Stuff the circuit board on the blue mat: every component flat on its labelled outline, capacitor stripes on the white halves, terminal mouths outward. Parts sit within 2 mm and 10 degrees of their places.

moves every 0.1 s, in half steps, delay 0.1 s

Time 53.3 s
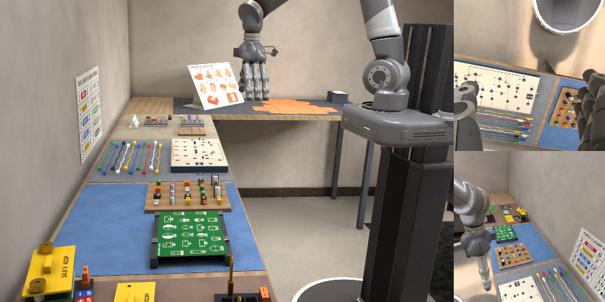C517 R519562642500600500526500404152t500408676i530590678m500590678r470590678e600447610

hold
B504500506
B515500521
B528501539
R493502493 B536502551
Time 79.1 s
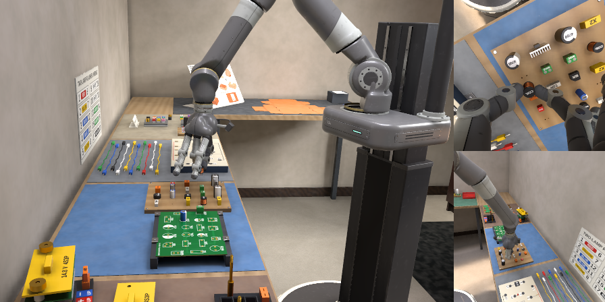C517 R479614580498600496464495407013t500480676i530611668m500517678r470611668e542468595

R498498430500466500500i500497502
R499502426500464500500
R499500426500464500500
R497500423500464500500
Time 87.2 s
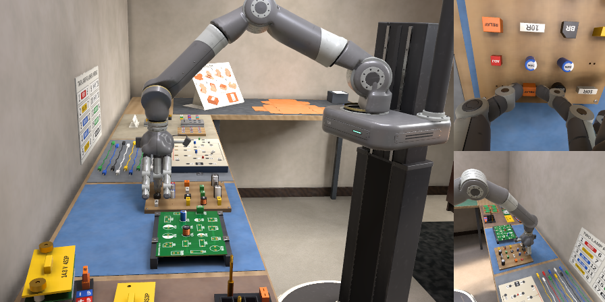C517 R446627566501600497511497401017t500478676i530624657m500519679r470622659e520496591

R500492500t500505499i500493506m500492498r500494505
R500482500i500492506m500493498r500494505
R500460500r500494505
R502442498500504500500
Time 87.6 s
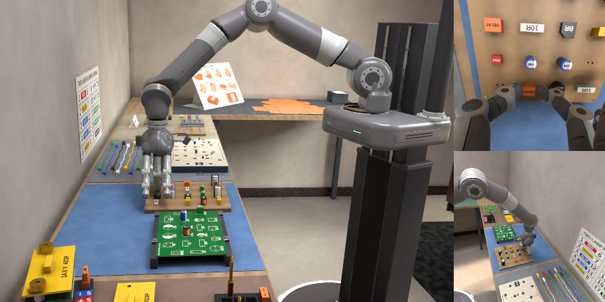C517 R446625566500600497511497401017t500478676i530617664m500518678r470617663e520495591

R507444491500516500500t500505498i500495503r500498501
R516456481500530500500
R525476468500548500500i500495503
R532490457500566498500i500495503
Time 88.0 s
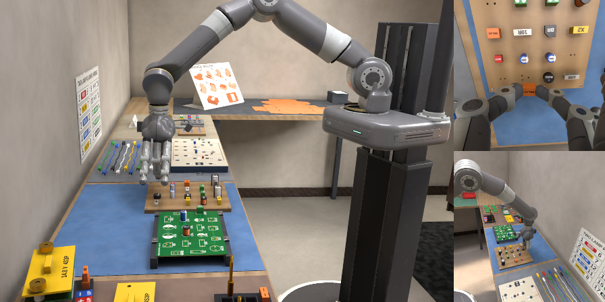C517 R448614564500600497499497400016t500479676i530610668m500518678r470610669e525487590

R536498453500574498500
R538500451500578500500
R538500451500578500500
R538500451500578500500
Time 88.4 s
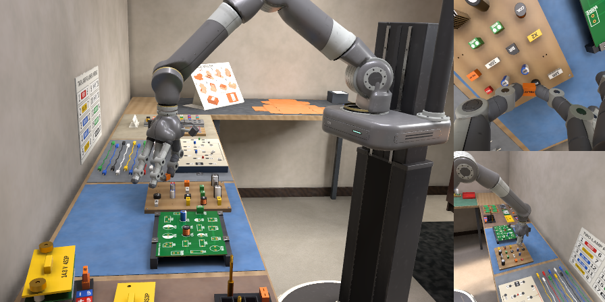C517 R456613554498600497446497416016t500479676i530605671m500518678r470608670e530480579

R538500451500578498500
R538498451500578498500
R540500451500578500500
R538500451500578500500
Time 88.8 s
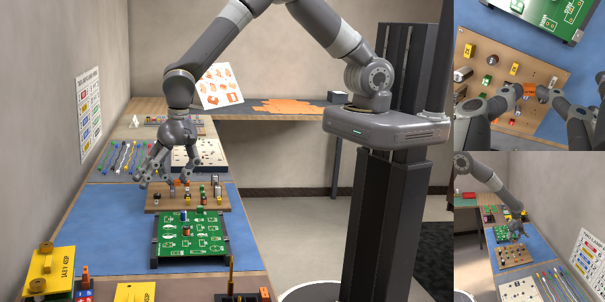C517 R465612542497600499405497469016t500479676i530605671m500519678r470608670e537475563

R538500451500578500500
R538500451502578500500
R539498449502578500500
R539500449500578500500
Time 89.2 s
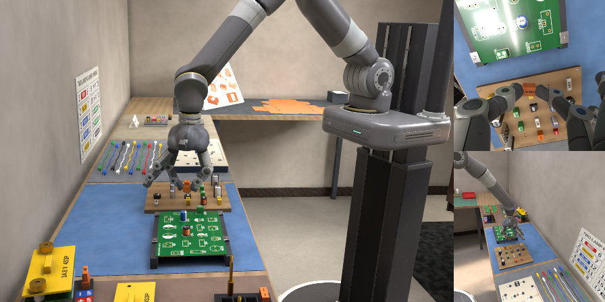C517 R473613532497600501403497522016t500479676i530605671m500519678r470608670e542474553

R538500451500578500500
R536500453500578500500
R538502451500578500500
R538506453500576500500
